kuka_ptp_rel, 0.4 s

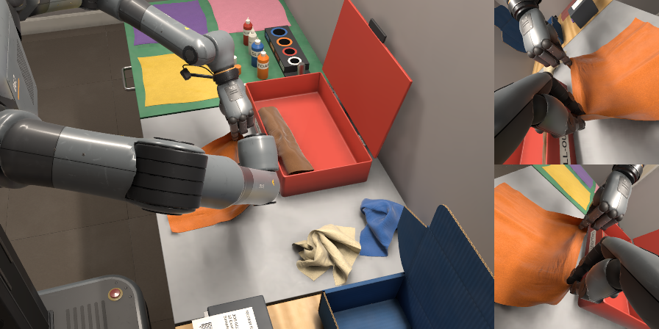R joints 88 55 -122 92 -18 15 91, 551 -67 74, 12 -1 -99, 21 98 1, 0, tips 13 41 123, 24 49 124, 6 45 63, -14 43 56. L joints 47 57 -61 105 86 -46 -38, 553 98 73, 12 -1 -99, -14 99 -2, 0, tips 15 -40 124, 24 -51 125, 6 -45 64, -14 -43 56. Torso joints 690. Base. Camera 300 -844 971, 20 67 -72, 96 -28 1

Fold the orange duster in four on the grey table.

R: PTP_REL {A1 -0.55, A2 -0.38, A3 0.95, A4 -1.50, A5 0.22, A6 0.27, A7 -0.94}
L: PTP_REL {A1 1.23, A2 -1.06, A3 -0.04, A4 -2.59, A5 1.35, A6 0.23, A7 -2.16}
